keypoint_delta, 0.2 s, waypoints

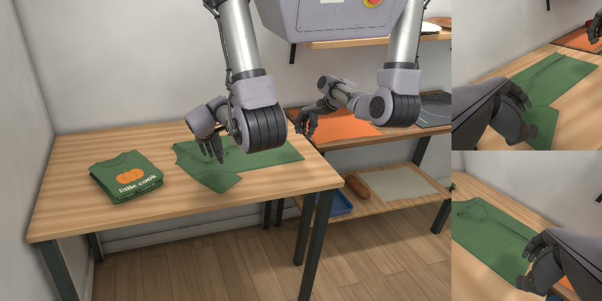R 297 632 1093, -21 96 -17, -45 6 89, 34, tips 15 22 124, 23 71 125, 5 71 125, -13 71 122, -33 72 110. L -15 631 934, 27 96 -2, 13 -5 -99, 34, tips 15 -22 124, 23 -71 126, 5 -71 125, -13 -72 122, -33 -73 109. Base. Camera 756, 0 55 84, 100 -1 0

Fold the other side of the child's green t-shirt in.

R500505501498501505503500497t501505500i500499500r500497500l501496500 L501505499499501505500500497t500498500i500502500m500501500r500502500l500502500
